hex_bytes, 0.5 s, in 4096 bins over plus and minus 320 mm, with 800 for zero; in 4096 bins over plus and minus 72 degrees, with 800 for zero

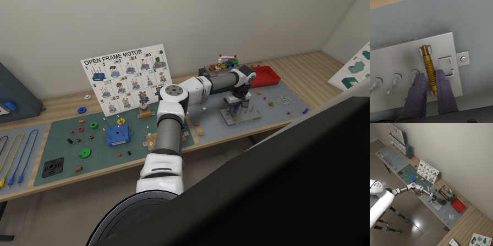R 255 612 554, 0 100 -1, -96 0 -29, 14. Base. Head -30 52. Camera 667, 0 79 61, 100 0 0

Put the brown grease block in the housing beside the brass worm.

83CA966EB805803608DF7800800800800800
